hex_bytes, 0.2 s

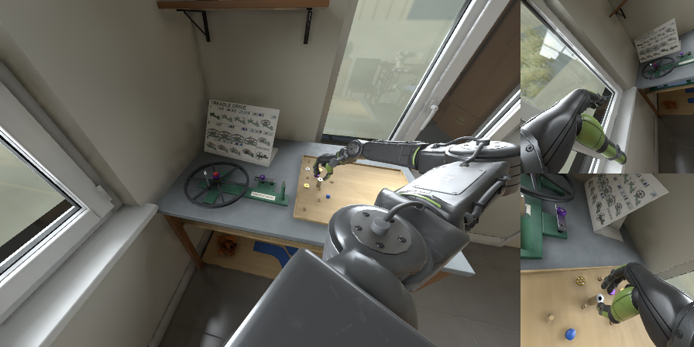R 278 537 582, 2 100 1, -54 0 84, 27, tips 15 26 124, 24 67 125, 6 68 125, -10 40 66, -21 39 60. L -319 117 -161, -10 97 24, 35 26 -90, 96, tips 15 12 123, 21 -106 124, 4 -106 125, -13 -107 122, -28 -104 102. Base. Head -48 42. Camera 617, 0 67 74, 100 0 0

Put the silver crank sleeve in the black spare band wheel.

80180188B7F67DA7FFB908008008008008008008008008008008008008008008007FE8047FF800800800000800800800800800800800800800800800800800800800800800800800800
